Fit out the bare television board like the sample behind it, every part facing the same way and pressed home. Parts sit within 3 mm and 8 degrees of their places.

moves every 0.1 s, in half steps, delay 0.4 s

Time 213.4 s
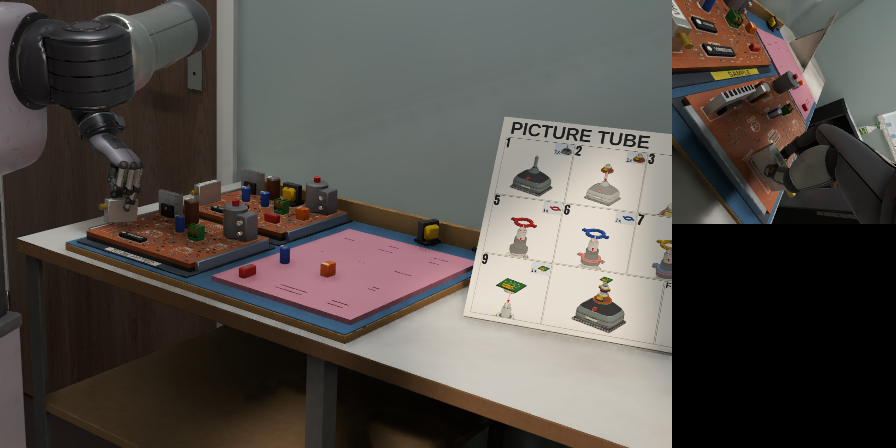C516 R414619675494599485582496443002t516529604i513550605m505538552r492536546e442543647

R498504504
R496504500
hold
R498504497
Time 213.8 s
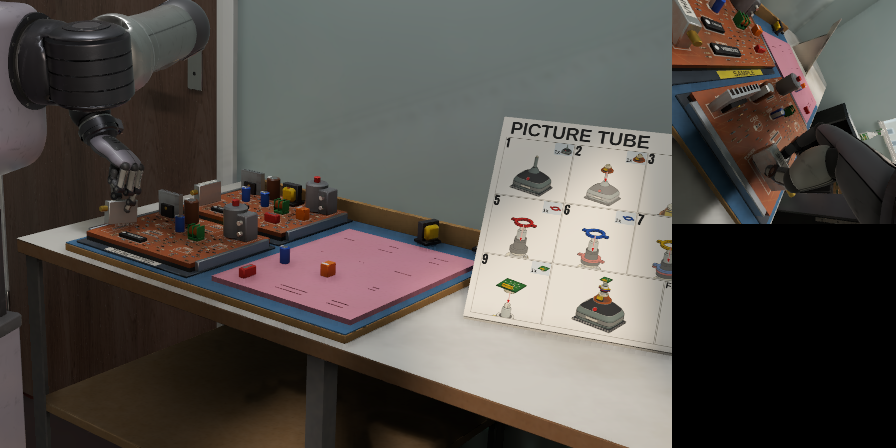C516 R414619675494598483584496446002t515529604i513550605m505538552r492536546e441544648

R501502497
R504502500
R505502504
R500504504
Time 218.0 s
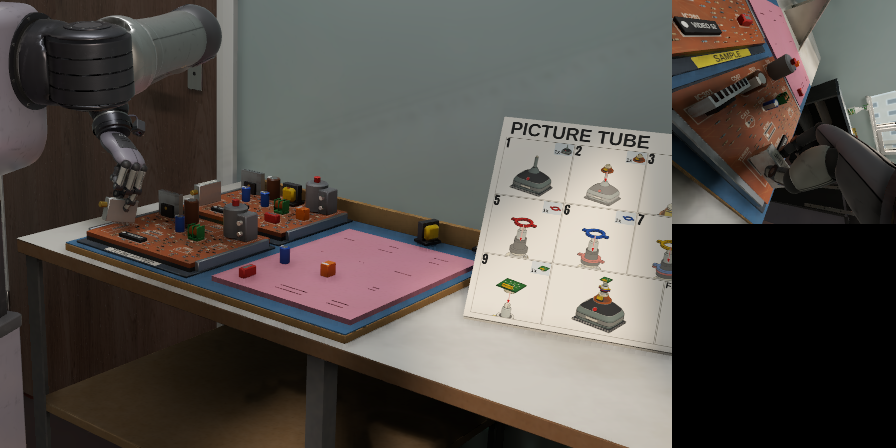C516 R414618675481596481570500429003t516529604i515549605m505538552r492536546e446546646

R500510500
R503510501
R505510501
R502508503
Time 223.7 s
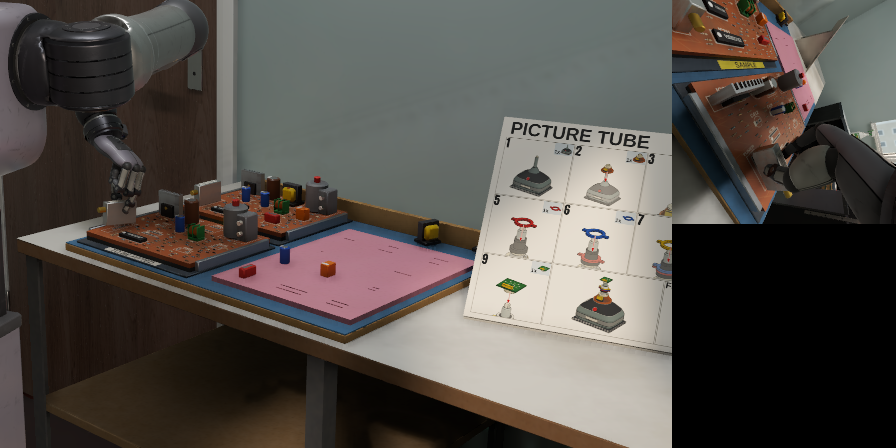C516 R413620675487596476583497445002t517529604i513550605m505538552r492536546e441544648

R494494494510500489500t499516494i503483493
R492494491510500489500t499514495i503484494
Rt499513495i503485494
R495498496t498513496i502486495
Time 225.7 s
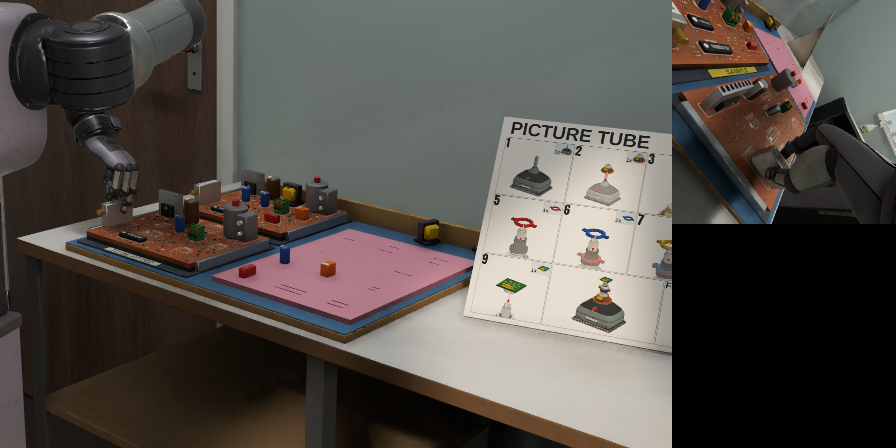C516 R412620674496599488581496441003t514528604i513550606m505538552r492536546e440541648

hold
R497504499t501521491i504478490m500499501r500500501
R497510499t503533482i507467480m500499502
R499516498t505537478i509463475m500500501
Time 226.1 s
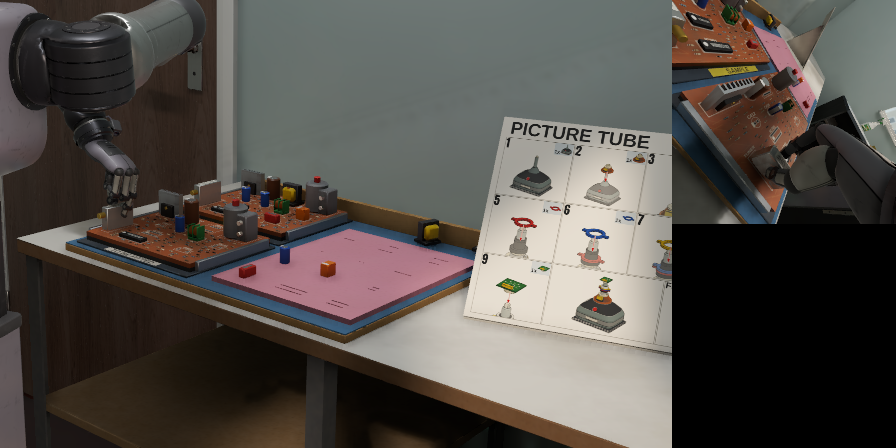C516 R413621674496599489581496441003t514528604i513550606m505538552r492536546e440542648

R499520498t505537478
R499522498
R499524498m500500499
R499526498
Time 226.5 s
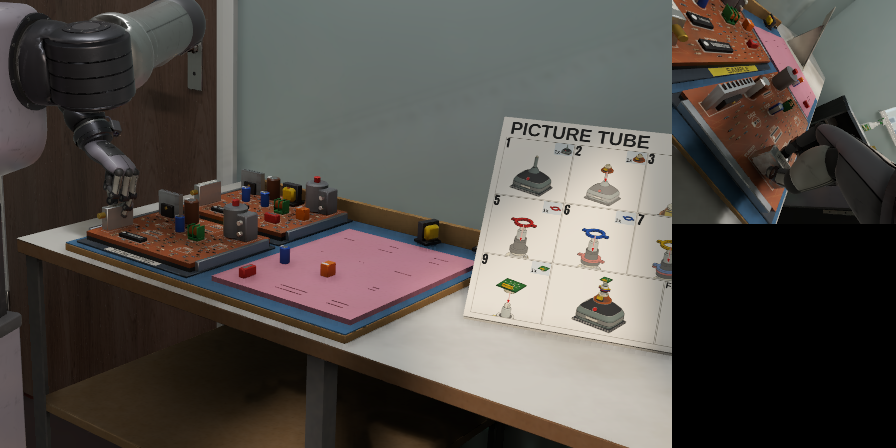C516 R412621674496599489581496441002t513530604i514550606m505537553r492536547e440542648

hold
R499526498
R499526498
R499526498
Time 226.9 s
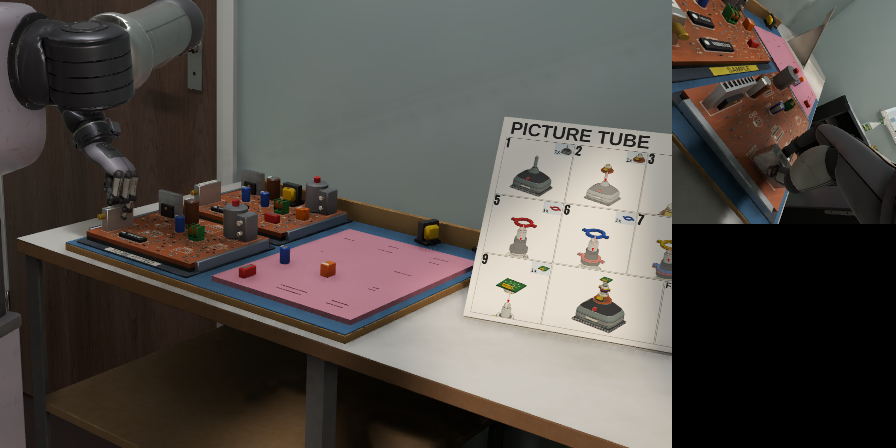C516 R412622674497599489581496441001t513531604i513550605m505538553r492536547e439542648

R501526497
hold
hold
hold
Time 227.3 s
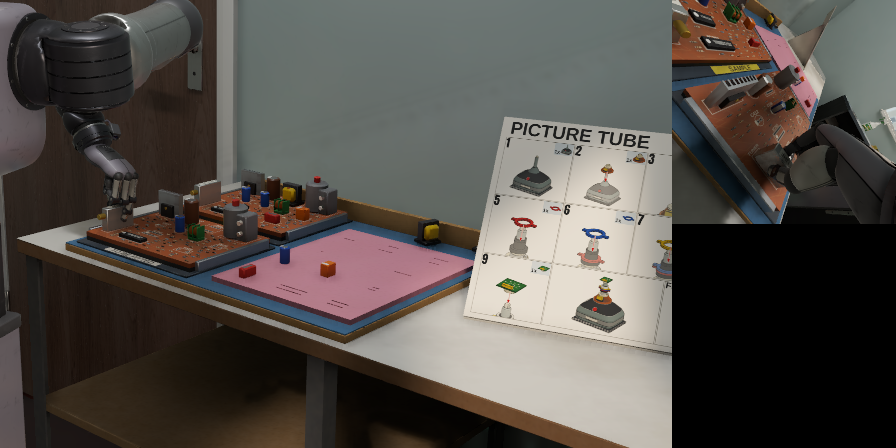C516 R412623674497599489581496441000t513531603i513550606m505538553r492536547e439543648

R502510499t504528485i507469483
R501502497t501510496i502488496
R501498497t500499500i500501500
R499490498t500498500i500502500
R499462498t500498500i500504500
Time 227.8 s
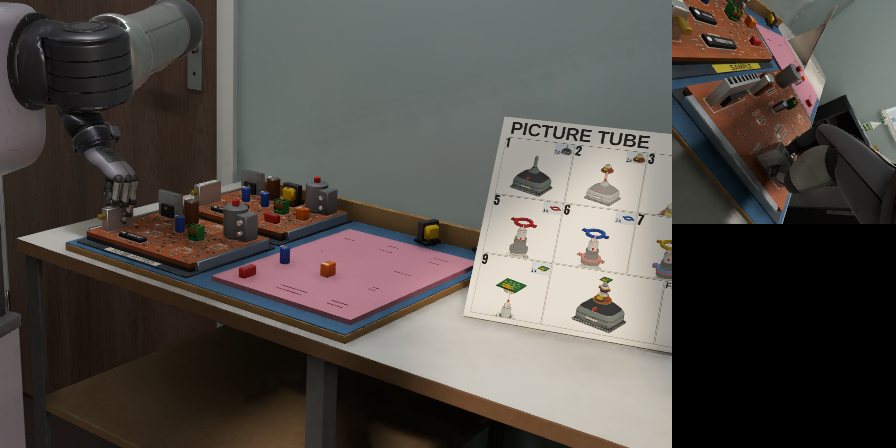C516 R412624674497599489581496441000t513531603i513551606m505538553r492536547e439544648

R502424496t500497500i500504500
R517390485t500494500i500505499m500499504r500499504e530422480
R533376469502500499500t500493501i500503500r500498505e540398465
R563396445503502498500t500496501m500500505r500498506e565400448
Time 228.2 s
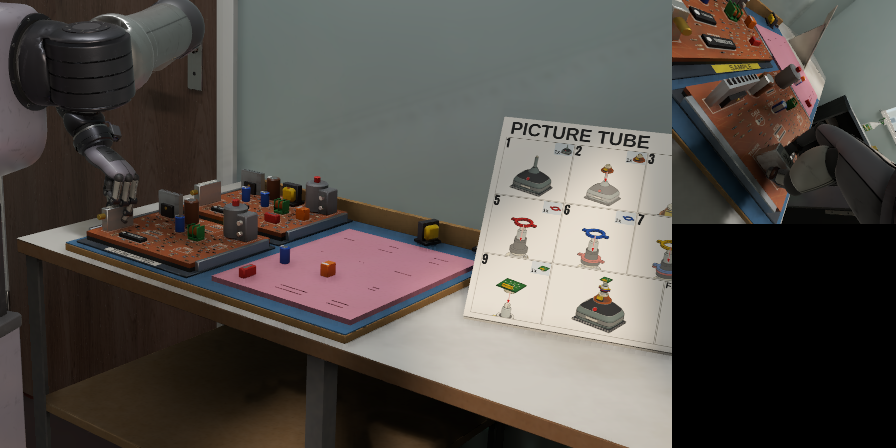C516 R412623674496599489581496441004t513528604i513552606m505538553r492536547e439543648

R588426420503502498500m500500505r500499504
R606460405503502498500m500500505r500500503
R612484399505502497500m500500504
R616502397505502497500
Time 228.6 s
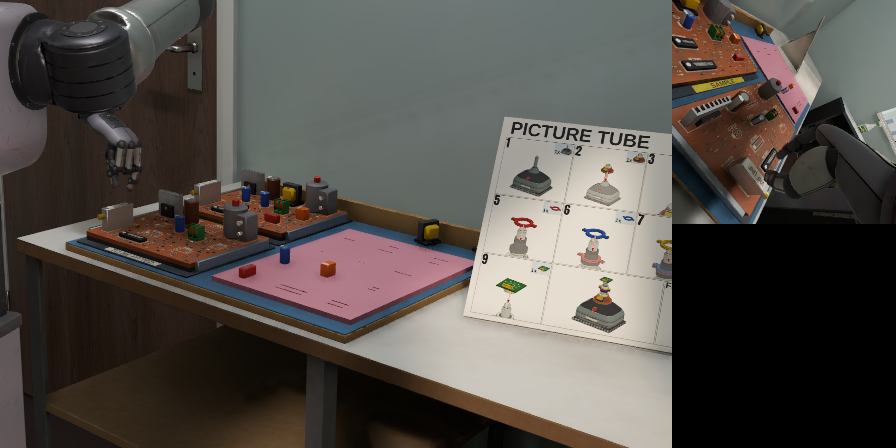C516 R415606672496599489581497441011t513523604i513557605m505537555r492535550e444530644

R613514396505502497500r500500501
R614528398505504497500m500500501
R611540400505504497500
R605558406503502498500
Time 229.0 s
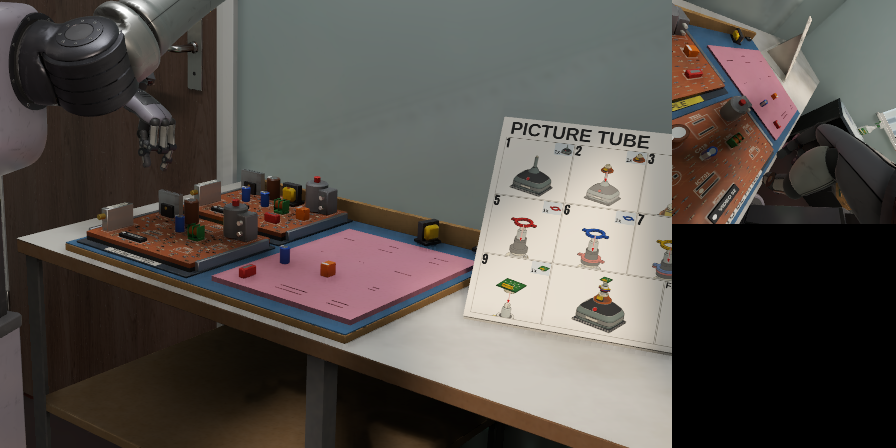C516 R430597659497600492580497440013t513521605i513558606m505537560r492534554e462518631

R593576413503502498500e567556400
R572588432
R549592453
R525576476501500497500
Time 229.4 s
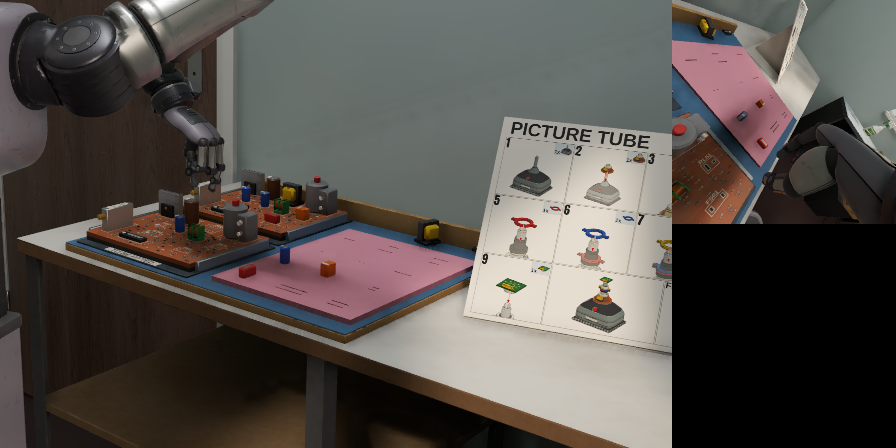C516 R454601639499600497579499438013t513521605i513558606m505537562r492534556e479518611

R510552489
R502526496
hold
R500502500
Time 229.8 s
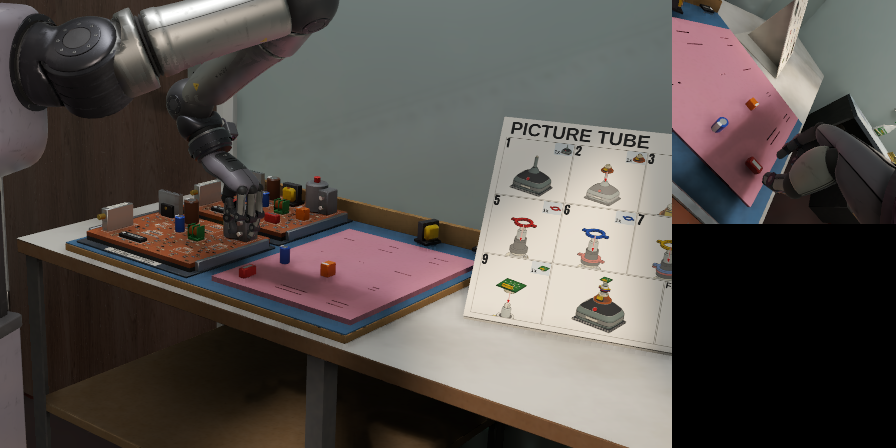C516 R468615626499600499578500438013t513521605i513558606m505537562r492534556e488527598

hold
hold
hold
hold
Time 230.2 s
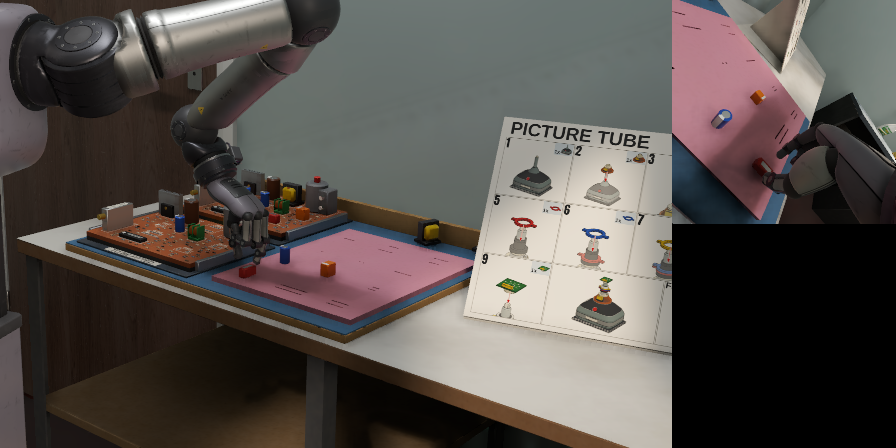C516 R469622624500600499578499438013t513521605i513558606m505537562r492534556e489530600

R497506499
R496514500503498501500
R496518500
R497520502
R497516502
R497512502
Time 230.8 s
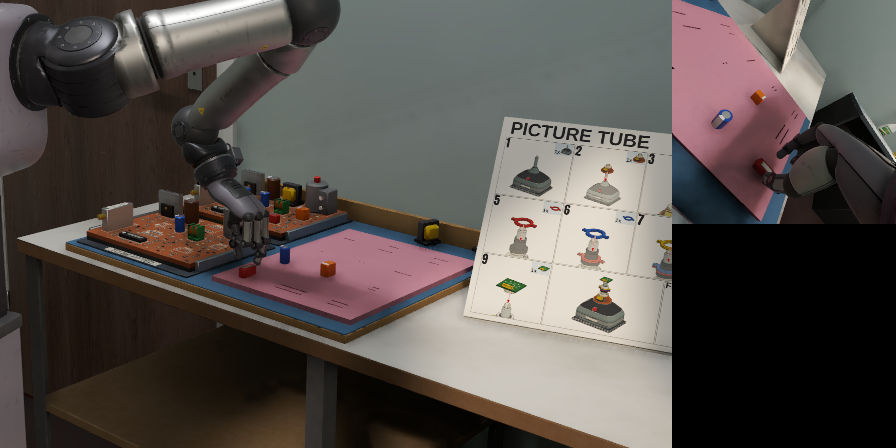C516 R469623624500600499578499438013t513521605i513558606m505537562r492534556e489531600

R498506501
hold
hold
hold
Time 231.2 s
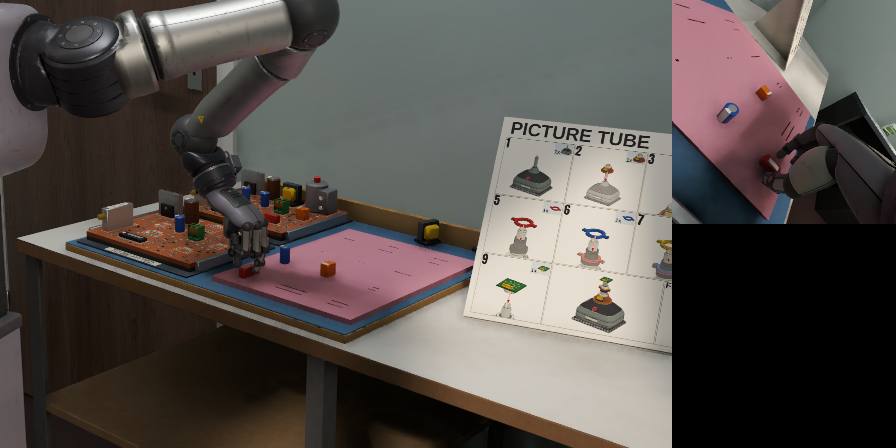C516 R469626624499600500579500438013t513521605i513558606m505537562r492534556e488532602

Rt500506500i500494500
hold
Rt500506500i500493500
Rt500506500i501493500
Rt500505500i501493500
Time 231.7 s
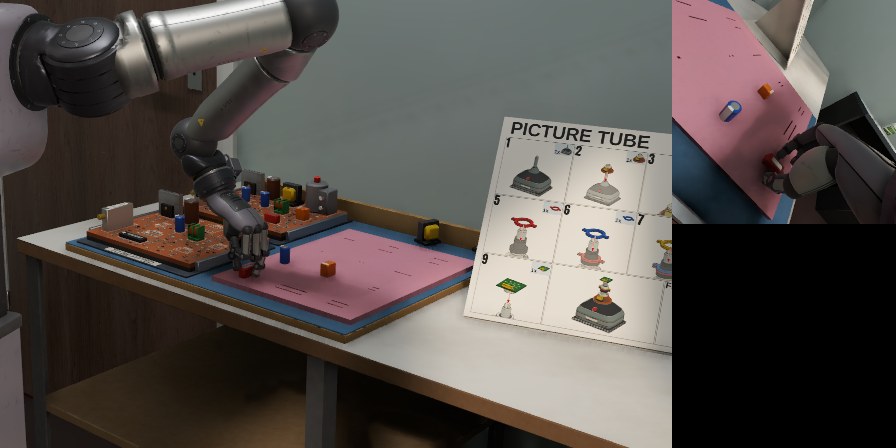C516 R469627625499600500579501438013t513521605i513558606m505537562r492534556e488532602

Rt500501499i501496499
Rt500506498i501493497m500500499r500500499
Rt501511496i502489495m500500497r500500497
Rt501515495i502487495
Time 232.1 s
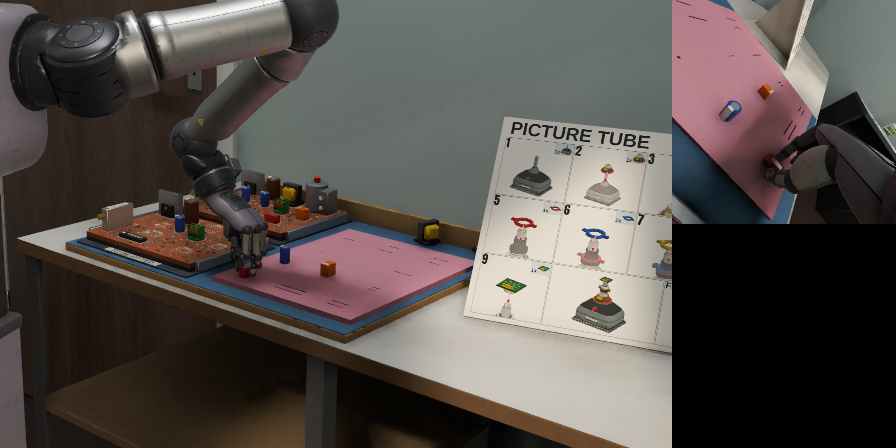C516 R469627625499600500579501438004t513528605i513551606m505537562r492534556e488532602

Rm500500497
R497496499m500500497r500500498
R497492499r500500498
R498484501t502513496i502486495m500500497r500500498
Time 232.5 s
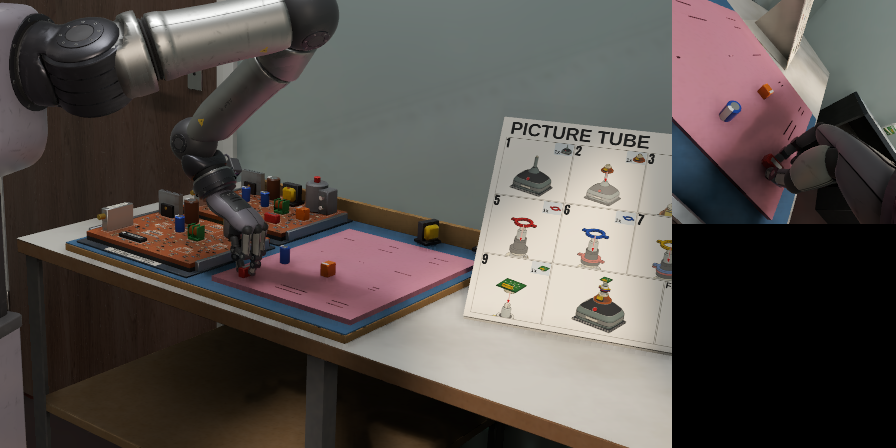C516 R469627625499600500579501438002t513528605i514549606m505537561r492534555e488533602

R498474501
R491464505500512500500m500500497r500500498
R480456514500530500500
R468458524500552500500
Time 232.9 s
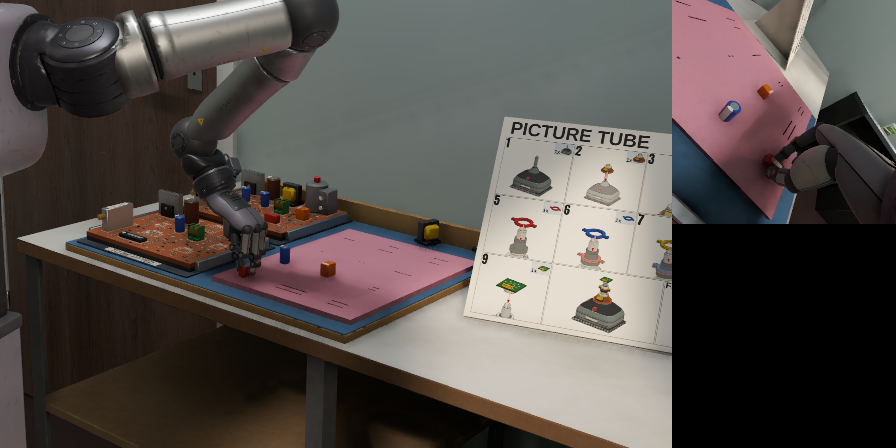C516 R469627625499600500579500438001t513529604i514549606m505537558r492534552e488532602

R459468533499566498500i501487495m500501498r500501498
R454480536499576498500
R451488538500578500500
R451492538501578502500
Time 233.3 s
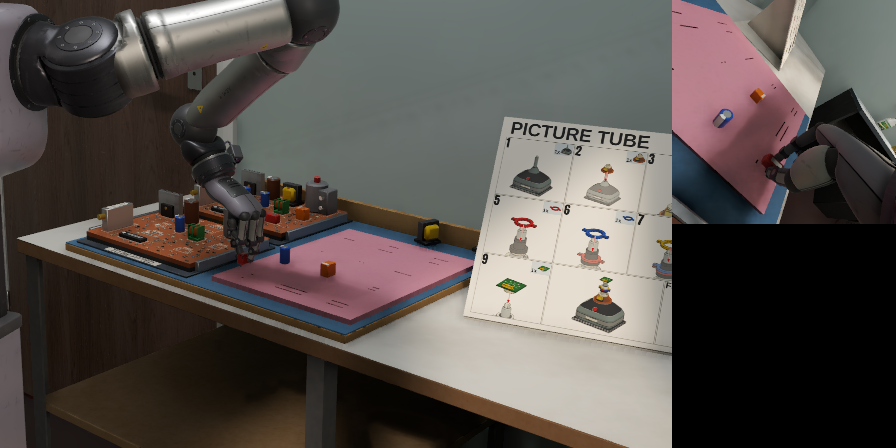C516 R468621625499600500574501433001t513529605i515549606m505537555r492534550e488530600

R451496536501578502500t503513495r500501499
R451500536500578500500
R452502537500578500500
R452504537500578500500e500520512
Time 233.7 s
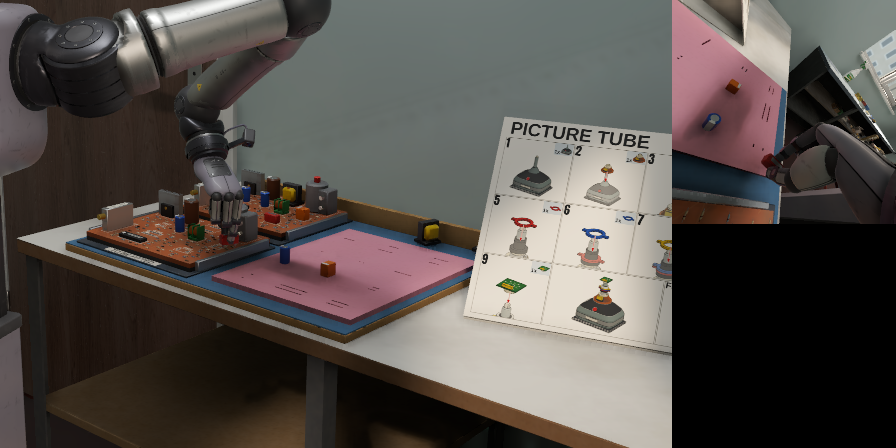C516 R460617632500600500538500407002t513529605i514549606m505538553r492535548e485529607

R451508536500580500500
R457514533500572500500
R463522529501560502500
R474524520501542502500
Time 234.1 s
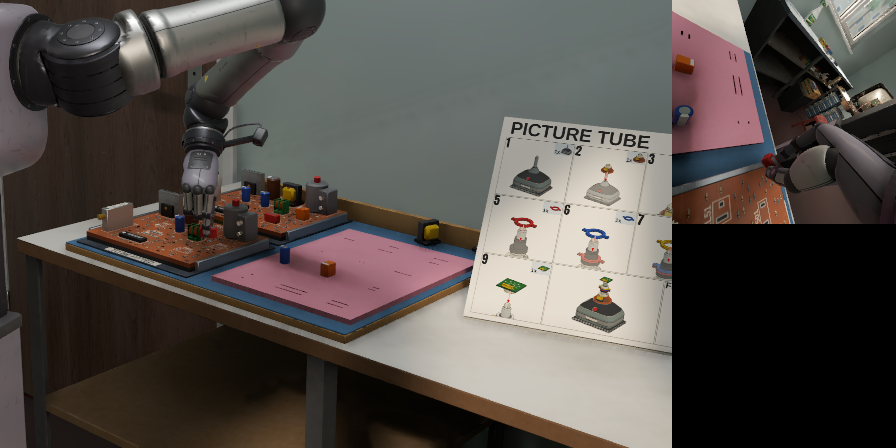C516 R452617639500600500490500401002t514529604i514549606m505538553r492536547e484531612

R486518511501524502500
R492510502
hold
hold
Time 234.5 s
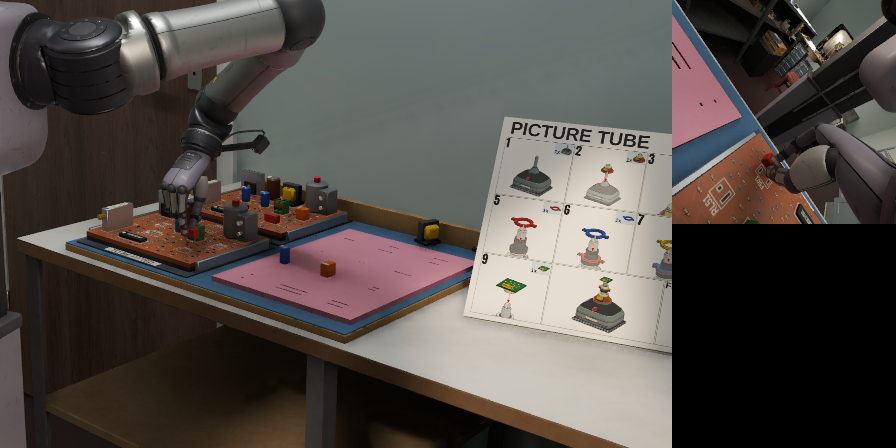C516 R444619645500600500447500415002t514529604i514549606m505538553r492536547e484535614

hold
R497504499497498502500
R496508500493496504500
R497512502
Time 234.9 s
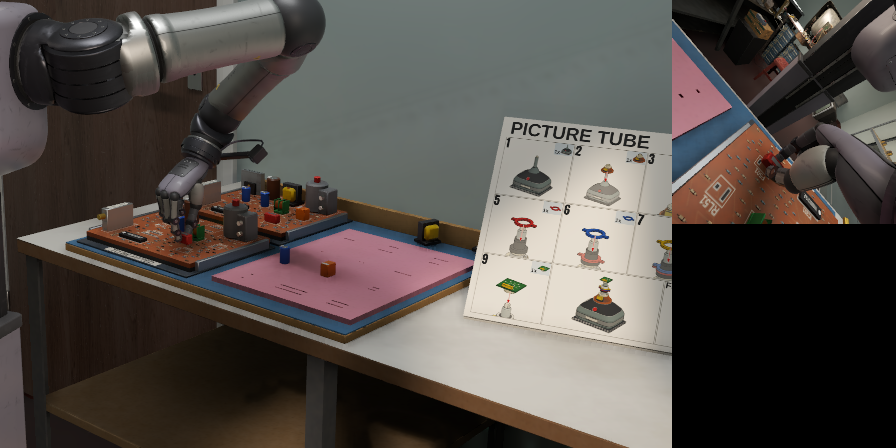C516 R442622646500600500438500422002t514529604i514549606m505538553r492536547e484536614

R498510501t501513496
R497510499500498500500
R499508498
R497506499
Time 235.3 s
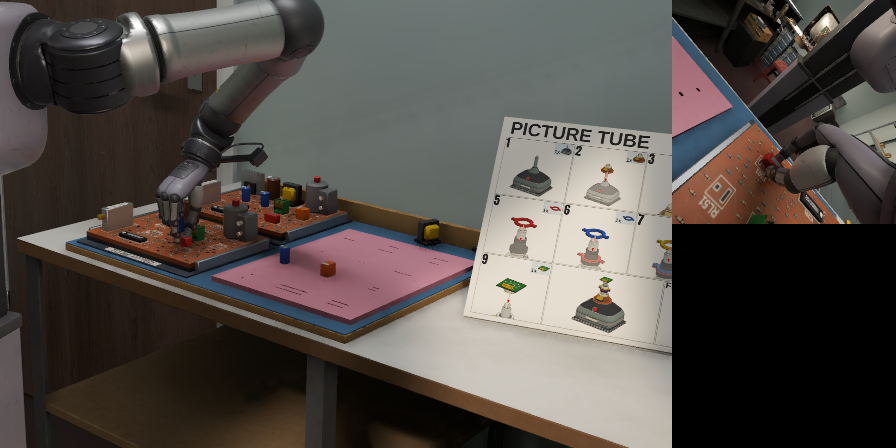C516 R442623646498600498439497421002t514529604i514549606m505538553r492536547e484537615

hold
hold
Rt501517494i503483493
R500508500t503528486i506472484m500500501r500500501
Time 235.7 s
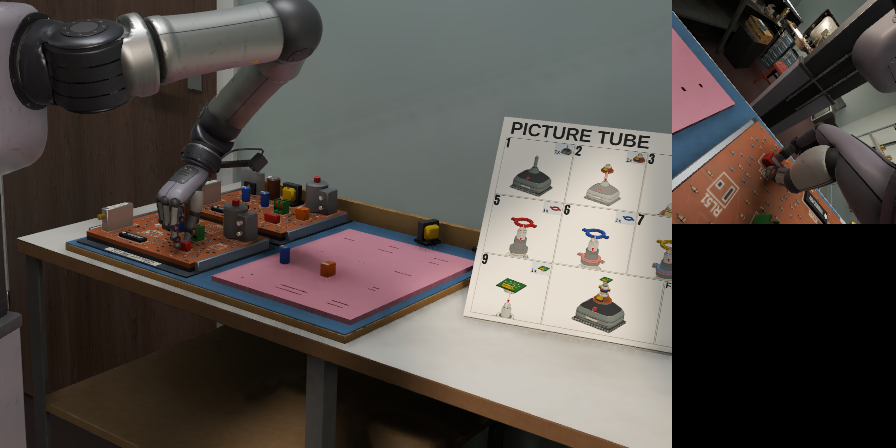C516 R442625646498600497440496420002t514529604i514549606m505538553r492536547e483538616

R500514500t505537477i507463474
R501518497
R499520498
R497522499m500500499r500500499
R498524501
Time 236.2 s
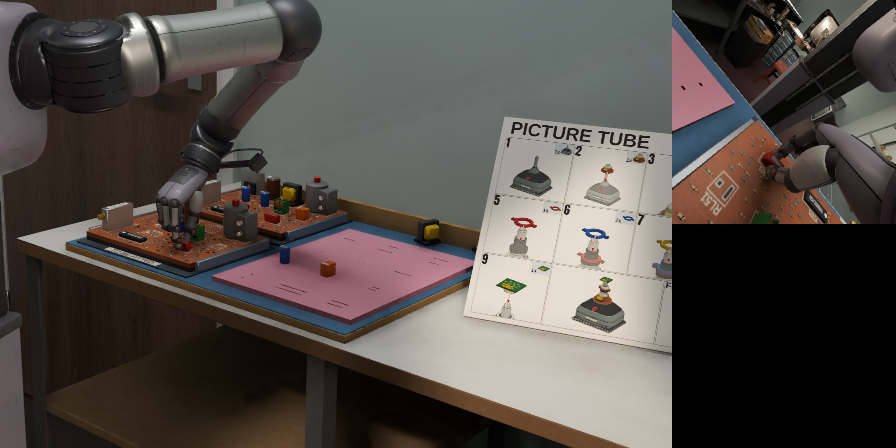C516 R442625646498600497440496420000t514530604i516548606m505538553r492536547e483539616

R498524501
R500526500
hold
R500528500
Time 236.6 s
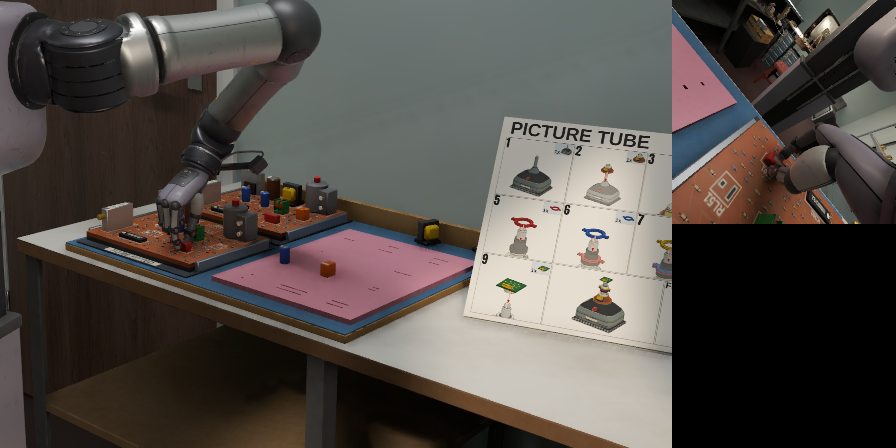C516 R442626646498600497440497420000t513531603i514548605m506538553r492536547e483539617

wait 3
R500514500t502520491i504479490
R500500500t500501500i500499500
R500496500t500499500i500502500
R502490499500498500500t500498500i500502500
R516466495500488500500t501497500i500503500
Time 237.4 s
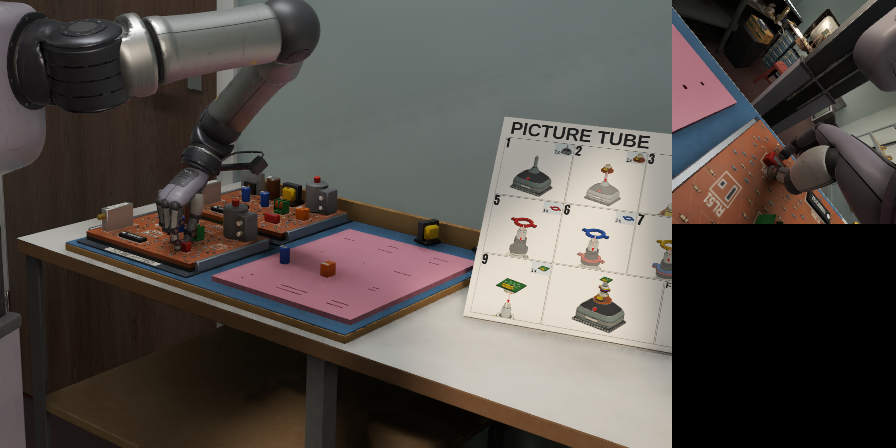C516 R442626646498600497440496420000t513531603i514548605m506538553r492536547e483539617

R535442489500472500500t501492500i500507499m500500502r500499502
R562436480502452499500t500493500i499507499m500497504r500499504
R582448473502434499500i499505500m500500504r500498505
R593466469501424497500m500500505r500499505
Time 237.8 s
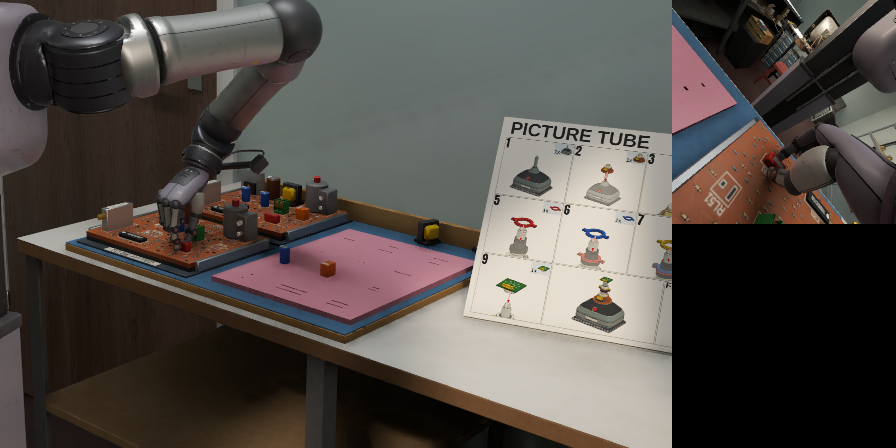C516 R442625646498600497440496420004t512529604i513551606m506538553r492536547e483539616

R597478468501420497500t500499501m500500505r500499505
R599486467499420498500
R601492466499420498500m500499503
R601498466502420499500m500500502
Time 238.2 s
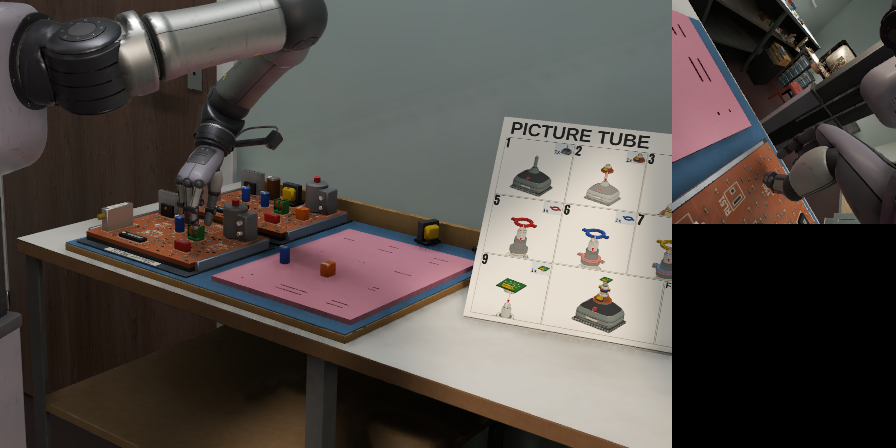C516 R450616644498600498458497409012t513522604i513558605m506536555r492535549e485533611

R599502467502420499500
R599508467502422499500
R596516469502424499500
R586526473502432499500e519534417
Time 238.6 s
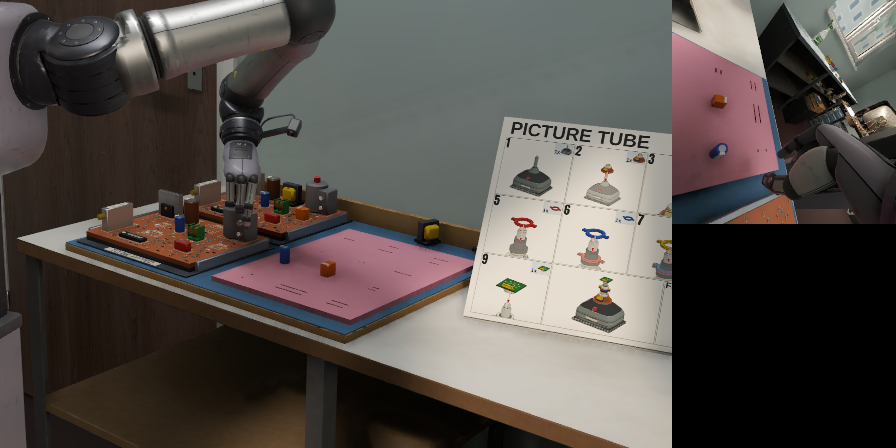C516 R470612637500600498511498401014t513521605i512559606m506536561r492533555e488531603

R570532477499442498500
R546534484499460498500
R525534492499476498500
R510522497502488499500
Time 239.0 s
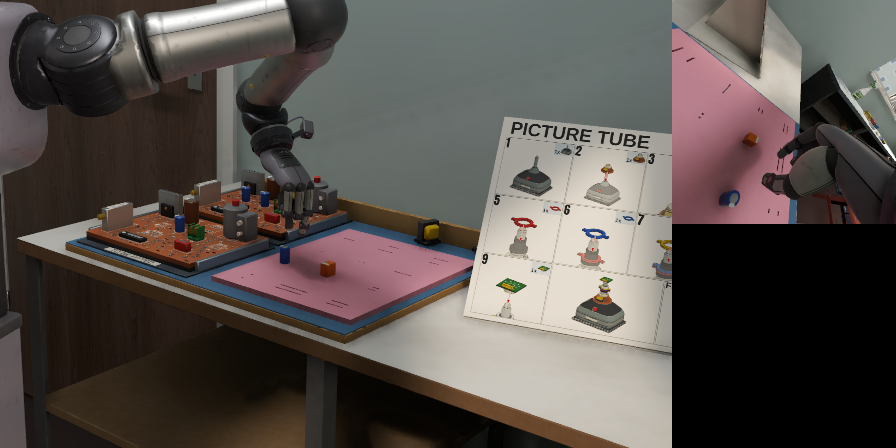C516 R486613632500600499552499414014t513521605i512559606m506536562r492533555e492532590

hold
R499502498
hold
hold
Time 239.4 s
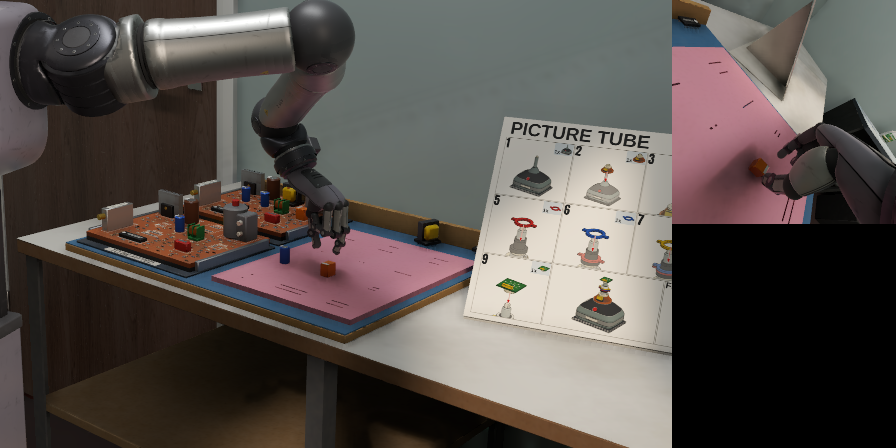C516 R499619628500600499577499436014t513521605i512559606m506536562r492533555e493537581

R498508501
R498516504498502501500
R498522504
R498522504
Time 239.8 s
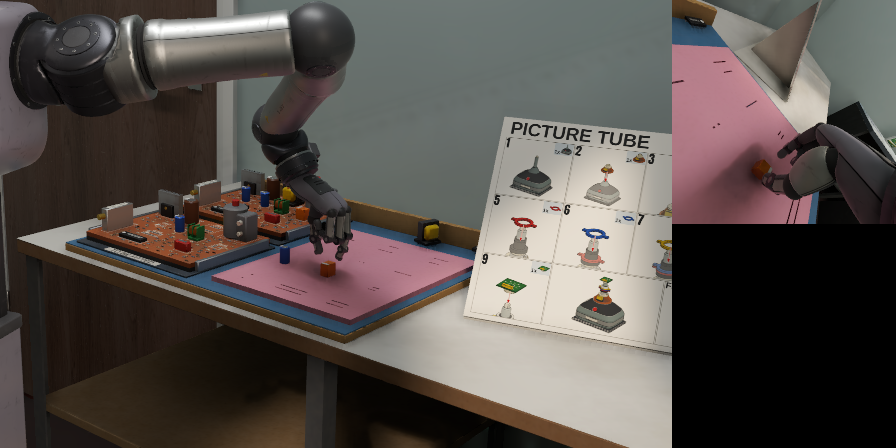C516 R499621628500600500579500438014t513521605i512559606m506536562r492533555e493538580

R498520501
R500514500
hold
R498502501
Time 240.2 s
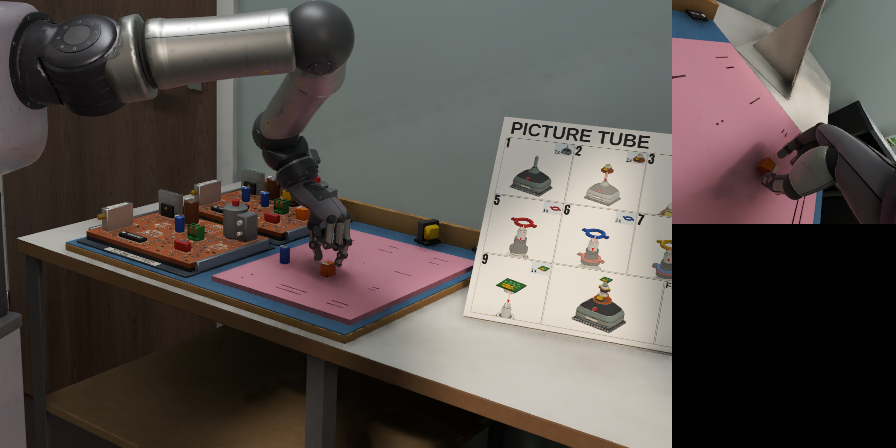C516 R499624628500600499578500438014t513521605i512559606m506536562r492533555e493537583

hold
hold
hold
Rt500506500i501494500
